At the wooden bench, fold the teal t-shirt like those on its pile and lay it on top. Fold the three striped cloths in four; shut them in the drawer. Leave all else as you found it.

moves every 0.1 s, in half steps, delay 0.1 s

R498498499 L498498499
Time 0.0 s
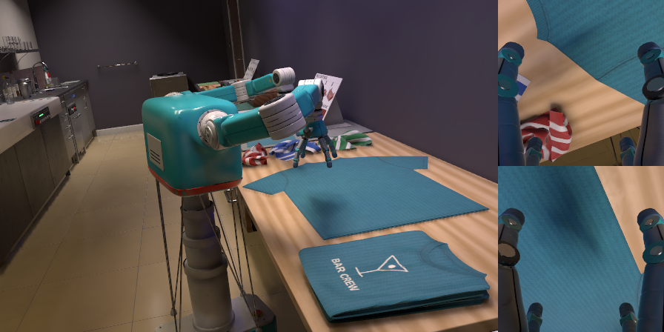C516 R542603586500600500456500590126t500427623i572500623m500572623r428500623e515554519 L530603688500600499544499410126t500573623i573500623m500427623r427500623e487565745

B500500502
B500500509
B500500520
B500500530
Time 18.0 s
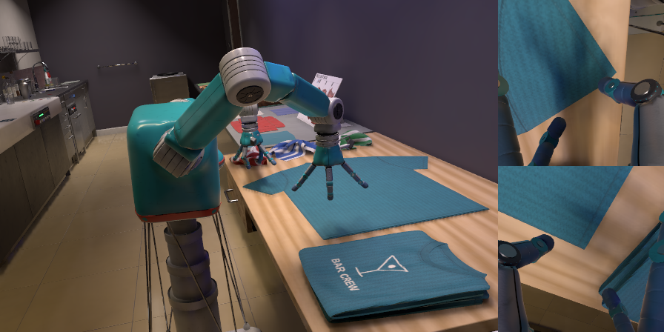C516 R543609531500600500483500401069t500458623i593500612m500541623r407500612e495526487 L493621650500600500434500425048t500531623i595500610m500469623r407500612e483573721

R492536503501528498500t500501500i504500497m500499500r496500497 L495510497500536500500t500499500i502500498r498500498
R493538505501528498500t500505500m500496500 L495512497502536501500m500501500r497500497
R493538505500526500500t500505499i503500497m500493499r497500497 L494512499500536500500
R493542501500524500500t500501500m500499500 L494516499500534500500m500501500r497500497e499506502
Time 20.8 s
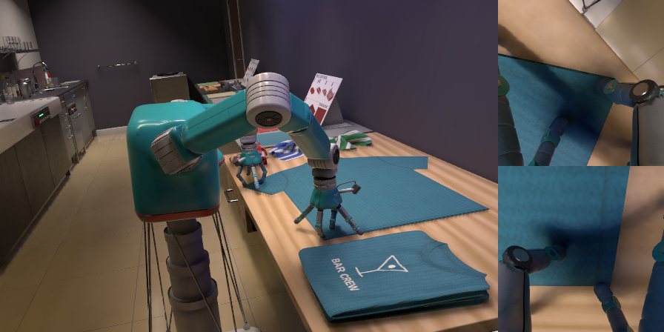C516 R541638532501600500443501418043t500472623i595500610m500528623r405500610e506539488 L490640649500600500402500482045t500529623i595500610m500471623r408500613e482584721

Rt500499501m500501501
hold
Lm500500501
R499502497t500498501
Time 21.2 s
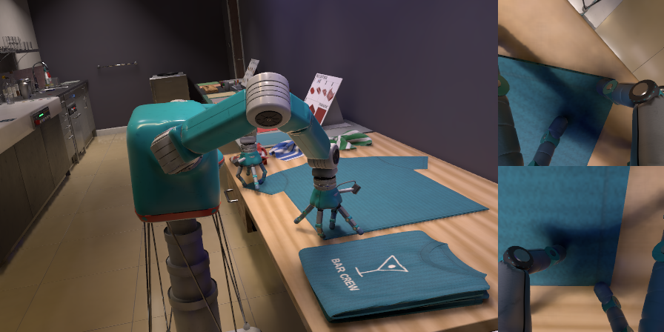C516 R541638533501600500443501418043t500472623i595500610m500528623r405500610e506539489 L490640649500600500402500482045t500529623i595500610m500471623r408500613e482585721

Rt500499500m500500501r499500499 L500504500t500498500i501500499m500503501r495500496
R500502500t500505499i501500499m500493498 L502504501t500492498m500510497r496500497
R501502503t500511496i499500501m500484494r502500501 L504504500t500484494i498500502m500522491r499500499
R503502504t500519492i497500503m500474488r503500503 L504504500t500476488i496500503m500532482r503500502
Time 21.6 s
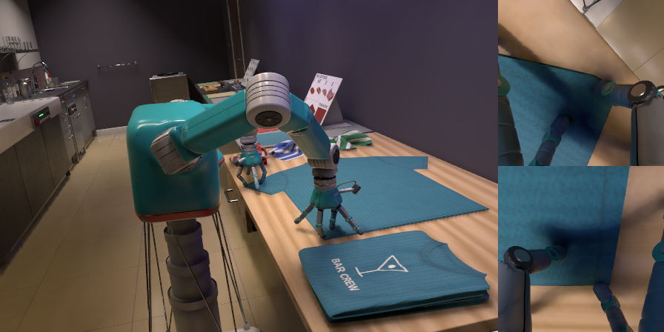C516 R541638533501600500443501418038t500474623i594500610m500525622r406500610e506539489 L490640649500600500402500482035t500524622i594500610m500476622r406500610e482585721

R501500503t500524487i495500504m500468480r505500504e504512497 L504500500t500478487i494500505m500531480r505500504
R501496503t500519490i494500505m500476485r505500503 Lt500487493i494500505m500518490r505500504
R501496503t500509496i495500504m500489495r505500503 L502496501t500494499i495500504m500507499r505500504
R501496503t500504500i495500504m500496501r505500504 L504496502t500495500i496500503m500505500r506500504
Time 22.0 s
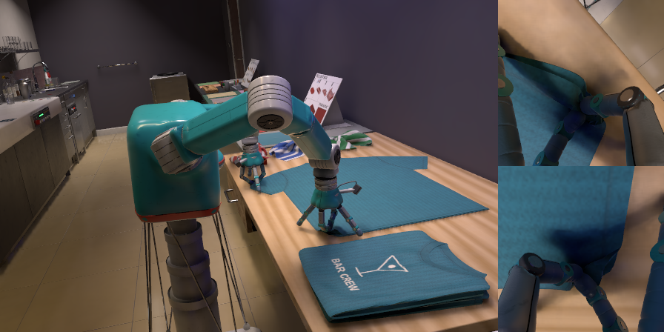C516 R542638533500600500443500418000t500493614i590500614m500501611r411500615e507541488 L491640649500600500402500482000t500509615i589500614m500496612r410500614e482585720

R501496503t500488507i507500494m500514510r491500493 L504498500t500494499i497500502m500504500r506500504
Rt500491506i506500495m500517510r490500492 L504498500t500495500m500502502
R499496502r492500494 L504498500t500496500m500500503r504500503
Ri505500496m500508504r496500496 Lt500497501i499500501m500498504
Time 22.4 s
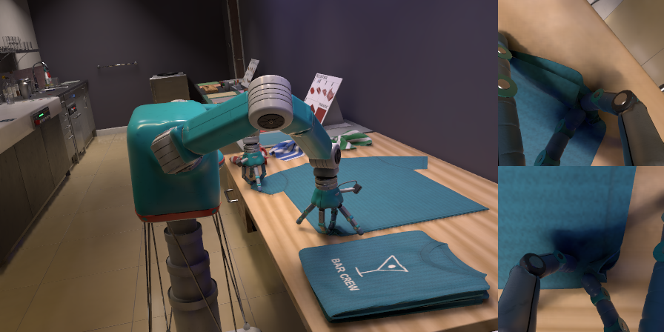C516 R542638534500600500443500418014t500485621i592500612m500512621r407500611e507541489 L493640649500600500402500482000t500509620i585500618m500497616r417500618e482585721

Rm500504502r498500498 Lr501500500
Rt500498500 Lt500498501i502500499m500498503r495500497
Rt500497500m500502501 Lt500500501i504500497m500498502r493500495
Rt500497501 Lt500501501i506500496m500498502r491500494
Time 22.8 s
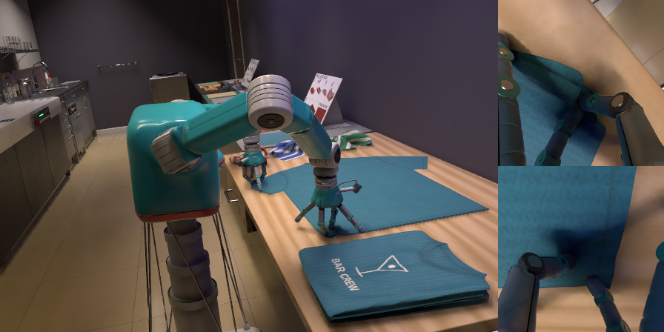C516 R542638534500600500443500418019t500484622i596500609m500517623r404500609e507541489 L493640649500600500402500482001t500507621i585500618m500493620r418500619e482584721

Rt500497501m500503501 Li506500496r492500494
Lm500498501r493500495
Lt500502501i504500497m500498501r495500496
Lr495500496
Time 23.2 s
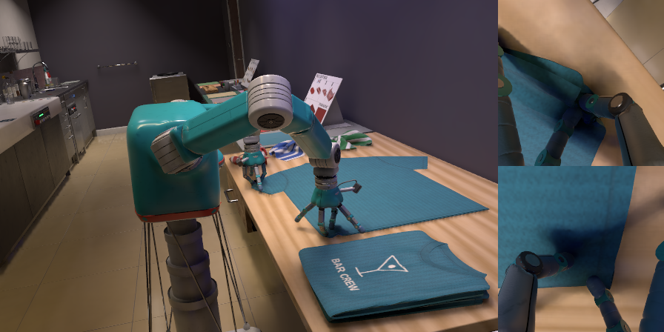C516 R542638534500600500443500418022t500482622i596500609m500517623r404500608e507541489 L493640649500600500402500482002t500507622i590500614m500492621r411500615e482584721

Rt500499500m500499500 Li503500498
Rt500504499i499500501m500494498r502500502 Li502500498
Rt500507497i495500504m500490495r504500504 Lm500498501r498500498
Ri493500505m500491496r505500504 Li502500498
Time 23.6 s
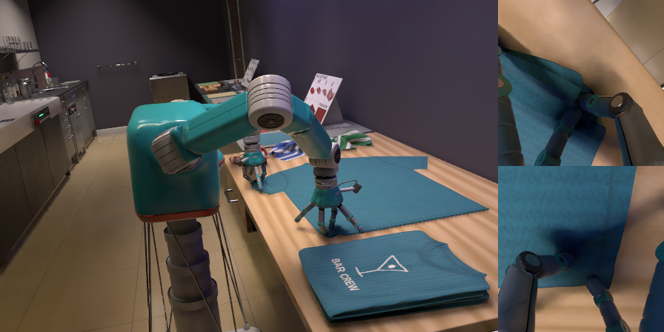C516 R542638534500600500443500418017t500483622i596500609m500514622r405500609e507541489 L493640649500600500402500482002t500508622i593500612m500492621r406500611e482584721

Rt500503499m500495498r505500504
Rt500499501i495500504m500501501r505500504
Rt500498502i495500503m500503502r505500504
Ri495500503r505500503 Lr497500497
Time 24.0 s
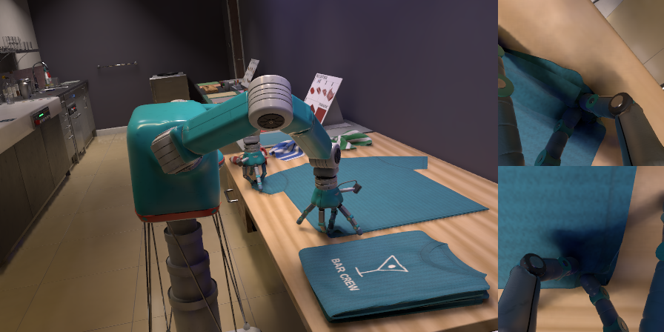C516 R542638534500600500443500418007t500488620i589500614m500508619r410500613e507541489 L493640649500600500402500482002t500508622i592500612m500492621r408500612e482584721

Ri497500502m500502502r501500501
Rt500499501i501500499
Ri504500498m500502501r498500498
Ri505500497r496500497
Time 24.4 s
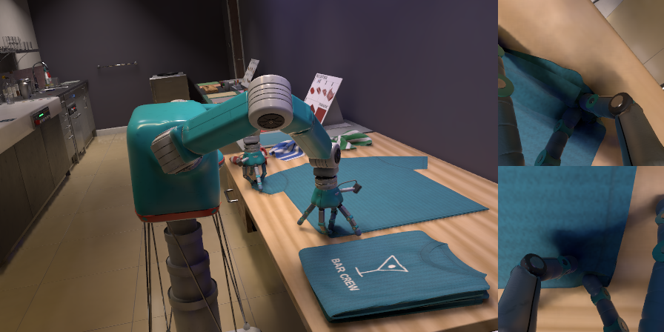C516 R542638534500600500443500418011t500486622i585500617m500511621r412500615e507541489 L493640649500600500402500482003t500508622i592500612m500492621r409500613e482584721

Ri504500497m500501501
Rt500498501i503500498m500502501r494500495
R499498497i504500496m500503501r495500495
R497500496t500493501i506500495m500508501r497500497
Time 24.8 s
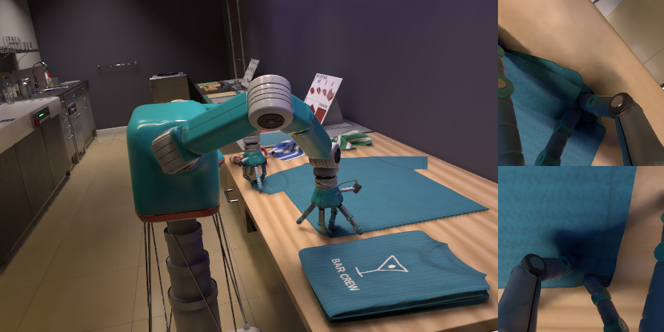C516 R542638534500600500443500418013t500486622i591500613m500512622r409500613e507541489 L493640649500600500402500482003t500508622i592500612m500492621r409500613e482584721

Rt500497501m500504501r494500495
Rt500491501i502500498m500511501
R497500496t500494501i503500497m500507501
Rt500488501m500514501r498500498
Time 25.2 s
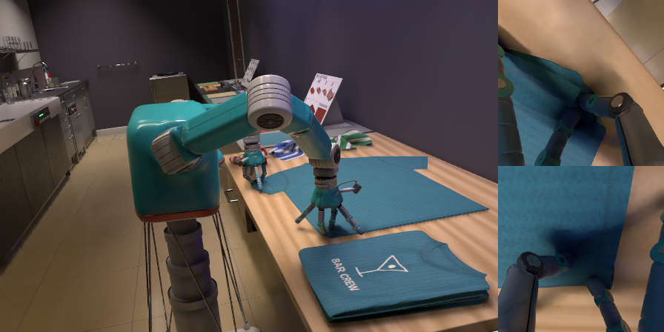C516 R542638533500600500443500418023t500481622i593500612m500518622r405500609e507541488 L493640649500600500402500482003t500508622i592500612m500492621r409500613e482584721

Rt500492501m500509501
R498500499t500488501m500513501
R496500498t500490501m500510501r498500498
R497502496t500489500m500511500
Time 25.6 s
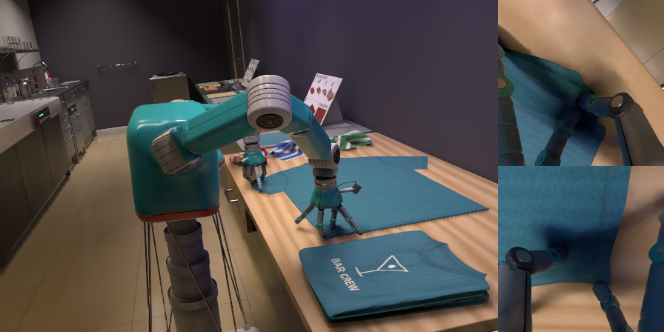C516 R542638533501600500443500418042t500473623i592500612m500528623r406500610e507541488 L493640649500600500402500482003t500508622i592500612m500492621r409500613e482584721

Rm500507500r498500498
Rt500504499m500493498r499500499
R498500499t500500501m500499500
Rt500503501m500496500r498500498
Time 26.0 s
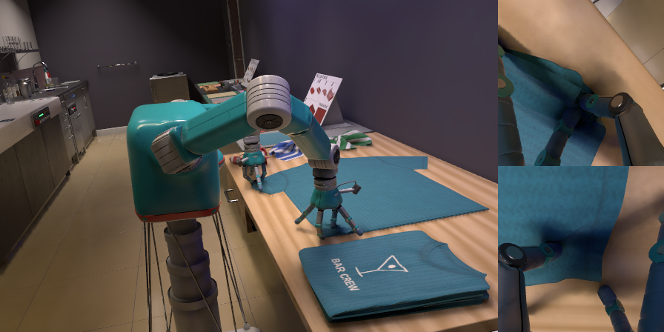C516 R542638533501600500443501418050t500469622i592500612m500532622r406500610e506541488 L493640649500600500402500482003t500508622i592500612m500492621r409500613e482584721

Rm500497500
Rt500513496i502500498m500480493r500500499
Rt500523490i499500501m500467484r502500502
Rt500524489i497500503m500468483r505500504
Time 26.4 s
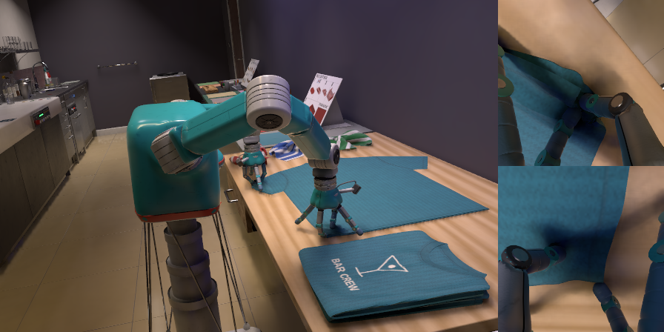C516 R542638533501600500443501418041t500472622i592500612m500527622r407500611e506541488 L493640649500600500402500482003t500508622i592500612m500492621r409500613e482584721

Rt500512496i495500503m500485494r505500504
R498490499t500483508i504500497m500524512r496500497
R496476498t500480509i507500495r493500494
R496472495i508500494
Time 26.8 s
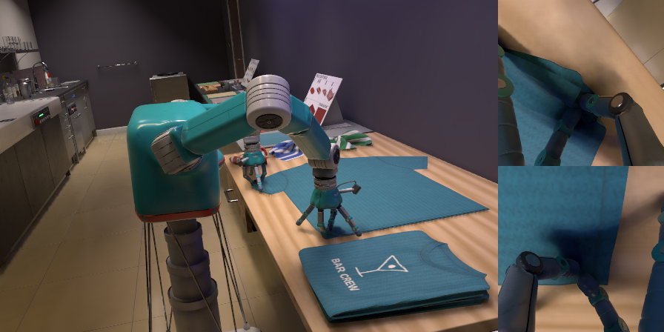C516 R541637532500600500443500418015t500483620i591500613m500511618r409500613e506540488 L493640649500600500402500482003t500508622i592500612m500492621r409500613e482584721

R497482496t500494501m500511503r497500497
Rr497500497
Rr497500497
Rt500499500r497500497 L500498500
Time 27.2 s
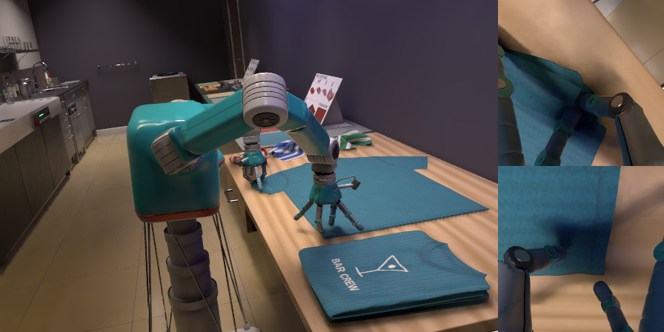C516 R541634532500600500443500418042t500472623i595500610m500528623r407500611e504539486 L493640649500600500402500482003t500508622i592500612m500492621r409500613e482584721

hold
Rr497500497 Lm500498501
hold
hold
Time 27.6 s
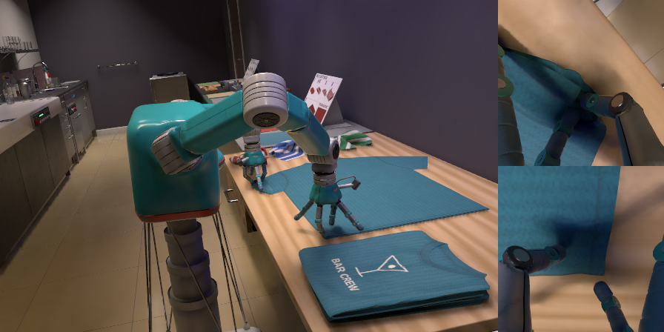C516 R541634532500600500443500418043t500472623i595500610m500528623r407500611e504539486 L493640649500600500402500482004t500508622i592500612m500491622r409500613e482584721

R494484494
R488468489
R480450483e466474478
R475438480e458470473
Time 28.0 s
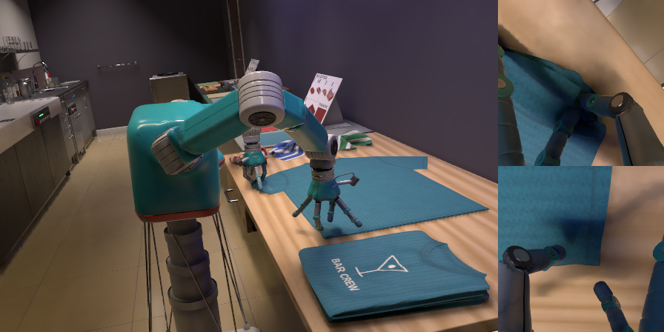C516 R539630530500600500443500418043t500472623i595500610m500528623r407500611e502538484 L493640649500600500402500482004t500508622i592500612m500491622r409500613e482584721

R475432480e453480464
R475434478
R482450483
R488468489
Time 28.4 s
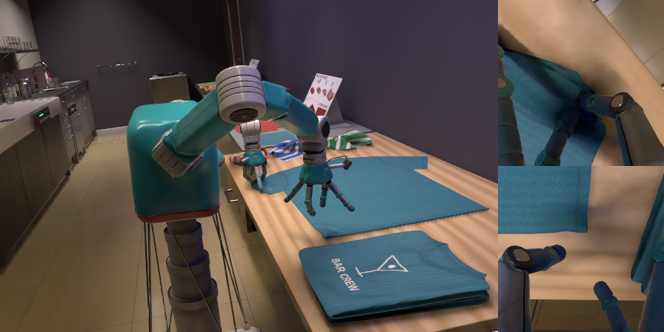C516 R534618526501600501443501418043t500472623i595500610m500528623r407500611e492533476 L493640649500600500402500482004t500508622i592500612m500491622r409500613e482584721

R494484494
hold
hold
hold
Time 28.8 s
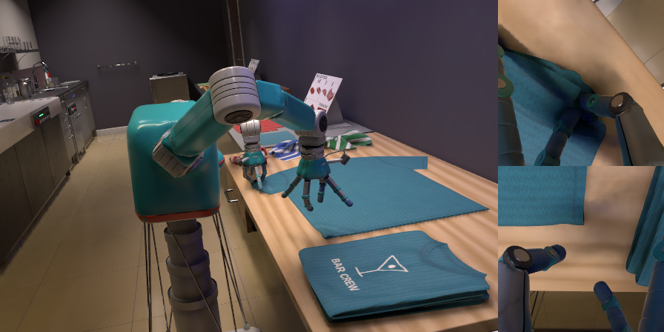C516 R533614525500600500443500418043t500472623i595500610m500528623r407500611e489533474 L493640649500600500402500482004t500508622i592500612m500491622r409500613e482584721

hold
R500496496498502499500
R501494489
R504490484499504497500
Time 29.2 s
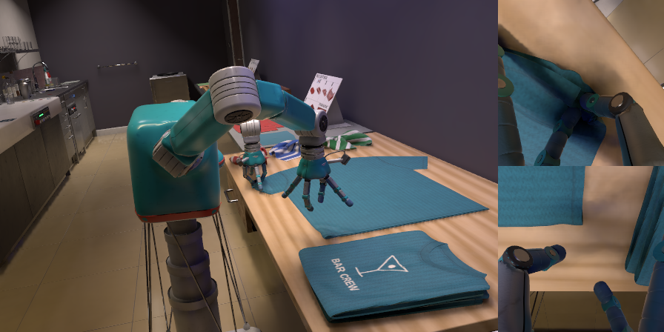C516 R533614524500600500443500418043t500472623i595500610m500528623r407500611e489533474 L493640649500600500402500482004t500508622i592500612m500491622r409500613e482584721

R504488480498506495500e487496491
R506488476498508495500e484492492
R505486473498508495500e482494491
R505486469498510495500e478500486
